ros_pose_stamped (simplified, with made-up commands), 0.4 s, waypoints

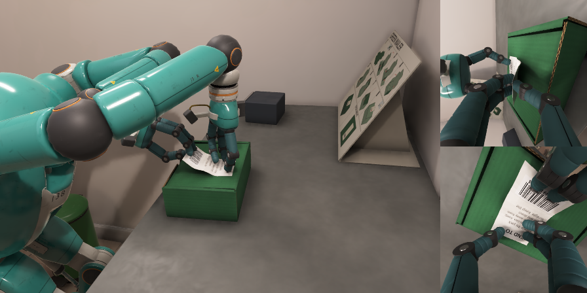R 589 -106 943, -6 1 -100, -43 90 4, 29, tips 0 -23 145, 12 23 146, -12 23 146. L 510 -97 965, 88 -11 -46, -46 6 -89, 0, tips 0 6 144, 12 -6 146, -12 -5 146. Base. Camera 657 -793 1321, -10 89 -44, 100 7 -7
right_pose: {position: {x: 0.5893, y: -0.1055, z: 0.9434}, orientation: {x: 0.220, y: -0.975, z: -0.013, w: 0.026}}
right_gripper: {position: 0.0288}
right_thumb: {thumb_x: 0.0000, thumb_y: -0.0234, thumb_z: 0.1448}
right_index: {index_x: 0.0115, index_y: 0.0225, index_z: 0.1458}
right_middle: {middle_x: -0.0115, middle_y: 0.0225, middle_z: 0.1465}
left_pose: {position: {x: 0.5095, y: -0.0968, z: 0.9654}, orientation: {x: -0.564, y: 0.643, z: -0.387, w: 0.345}}
left_gripper: {position: 0.0000}
left_thumb: {thumb_x: 0.0000, thumb_y: 0.0056, thumb_z: 0.1440}
left_index: {index_x: 0.0115, index_y: -0.0059, index_z: 0.1459}
left_middle: {middle_x: -0.0115, middle_y: -0.0047, middle_z: 0.1464}
base: {forward: 0.0000, left: 0.0000, turn_left: 0.000}

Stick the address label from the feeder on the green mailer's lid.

right_pose: {position: {x: 0.5894, y: -0.1057, z: 0.9336}, orientation: {x: 0.222, y: -0.975, z: -0.014, w: 0.030}}
right_gripper: {position: 0.0304}
right_thumb: {thumb_x: 0.0000, thumb_y: -0.0245, thumb_z: 0.1458}
right_index: {index_x: 0.0115, index_y: 0.0236, index_z: 0.1477}
right_middle: {middle_x: -0.0115, middle_y: 0.0228, middle_z: 0.1466}
left_pose: {position: {x: 0.5135, y: -0.0968, z: 0.9708}, orientation: {x: -0.564, y: 0.642, z: -0.387, w: 0.345}}
left_gripper: {position: 0.0024}
left_thumb: {thumb_x: 0.0000, thumb_y: 0.0102, thumb_z: 0.1438}
left_index: {index_x: 0.0115, index_y: -0.0112, index_z: 0.1458}
left_middle: {middle_x: -0.0115, middle_y: -0.0100, middle_z: 0.1461}
base: {forward: 0.0000, left: 0.0001, turn_left: 0.000}
